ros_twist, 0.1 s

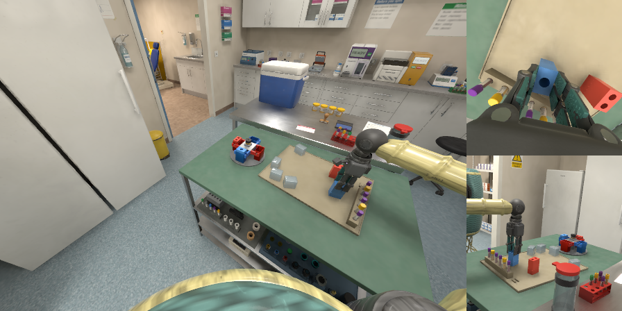R 482 -587 96, 0 0 -100, 82 -58 0, 32. Base. Head -12 40. Camera 134 -18 640, 75 -15 -64, -20 -98 0

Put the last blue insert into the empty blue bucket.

twist: {linear: {x: 0.054, y: 0.034, z: 0.139}, angular: {x: -0.07, y: 0.02, z: -0.09}}
gripper: {position: 0.017}
cmd_vel: {linear: {x: 0.000, y: 0.000}, angular: {z: 0.00}}
head: {pan: 0.00, tilt: 0.00}
